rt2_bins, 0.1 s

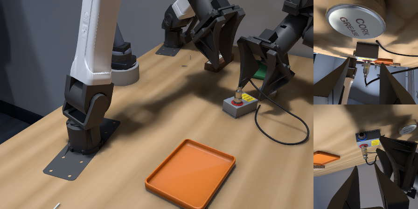R 280 -43 111, 62 -39 -68, 55 84 1, 35. L 360 -36 43, -50 -62 -60, 76 -65 5, 64. Camera 374 -735 409, -29 80 -52, 94 34 0

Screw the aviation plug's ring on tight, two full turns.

0 127 128 129 128 129 127 136 128 128 138 128 127 128 37
